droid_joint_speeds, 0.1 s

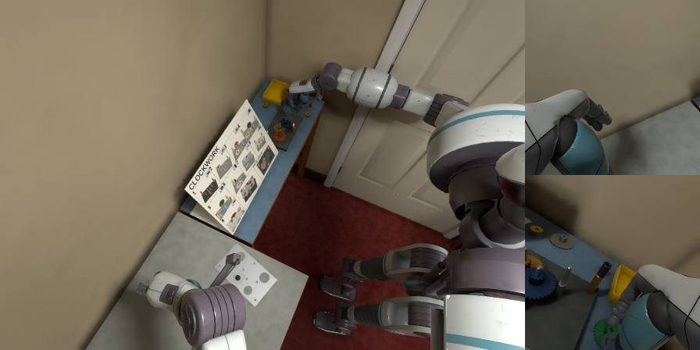R joints -9 51 20 94 51 -50 5, 502 -696 825, 2 0 -100, 97 -23 2, 2, tips 21 42 153, 24 73 155, 9 56 79. L joints 82 66 -67 129 55 -81 61, 596 248 1149, 0 0 -100, -100 0 0, 119, tips 21 14 152, 30 -130 154, 6 -130 154. Torso joints 553. Base. Camera 403 280 1897, 12 -47 -88, -96 -28 2

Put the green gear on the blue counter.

[0.01, 0.00, 0.00, -0.01, 0.01, 0.00, -0.01, 1.00, 0.000, 0.000, 0.000, 0.000, 0.000, 0.000, 0.000, 0.000, 0.000, 0.01, -0.01, 0.00, 0.00, 0.00, -0.01, 0.00, 0.00, 0.000, 0.000, 0.000, 0.000, 0.000, 0.000, 0.000, 0.000, 0.000, -0.001, 0.000, 0.000, 0.00]
